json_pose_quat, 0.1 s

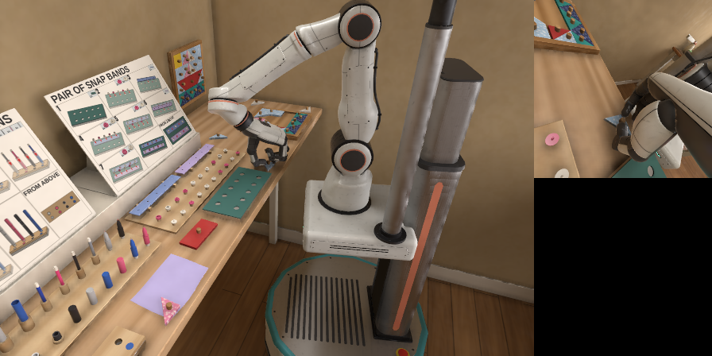R 314 -73 6, -5 -2 -100, -90 -43 5, 4, tips 24 48 154, 26 86 157, 9 62 105, -14 58 93, -30 55 85. Base. Camera 192 991 640, 10 -84 -54, -99 -12 0
{"arm": {"position": [0.314, -0.073, 0.006], "rotation": [0.022, 0.844, -0.536, -0.014], "gripper": 0.004, "thumb": [0.024, 0.048, 0.154], "index": [0.026, 0.086, 0.157], "middle": [0.009, 0.062, 0.105], "ring": [-0.014, 0.058, 0.093], "little": [-0.030, 0.055, 0.085]}, "base": [0.000, 0.000, 0.000]}

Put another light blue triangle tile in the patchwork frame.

{"arm": {"position": [0.314, -0.072, 0.005], "rotation": [0.020, 0.844, -0.535, -0.013], "gripper": 0.003, "thumb": [0.024, 0.050, 0.154], "index": [0.026, 0.083, 0.157], "middle": [0.008, 0.061, 0.106], "little": [-0.030, 0.055, 0.084]}}
